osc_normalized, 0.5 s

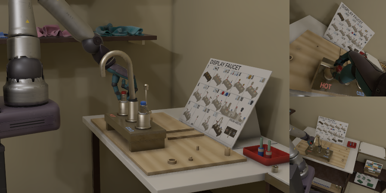R 444 20 148, 3 2 -100, 92 -39 2, 17, tips 15 28 124, 24 59 126, 6 61 126, -10 42 56, -22 42 51. Base. Camera -380 -1370 479, 54 82 -20, 84 -55 0

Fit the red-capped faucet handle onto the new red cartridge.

[0.000, 0.000, 0.000, 0.000, 0.000, 0.000, -0.27, -0.004, -0.190, 0.011, 0.005, 0.187, 0.002, 0.001, 0.181, 0.007, 0.001, -0.008, 0.026, -0.003, -0.007, 0.021, 0.000, 0.000, 0.000]
